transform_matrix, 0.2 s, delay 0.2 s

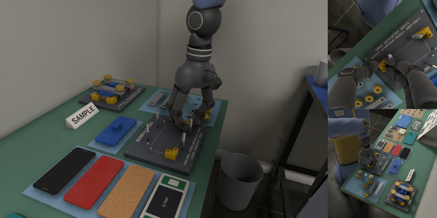R 509 25 837, 1 2 -100, 7 100 2, 18, tips 0 -21 176, 15 18 178, -15 20 178. Camera 114 341 1157, 75 -44 -50, -49 -87 4
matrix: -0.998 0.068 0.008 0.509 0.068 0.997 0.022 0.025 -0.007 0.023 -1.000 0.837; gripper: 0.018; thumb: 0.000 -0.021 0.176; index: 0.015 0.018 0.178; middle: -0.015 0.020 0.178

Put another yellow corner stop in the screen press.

matrix: -0.998 0.068 0.009 0.509 0.068 0.997 0.023 0.024 -0.008 0.023 -1.000 0.834; gripper: 0.019; thumb: 0.000 -0.023 0.176; index: 0.015 0.019 0.177; middle: -0.015 0.022 0.178
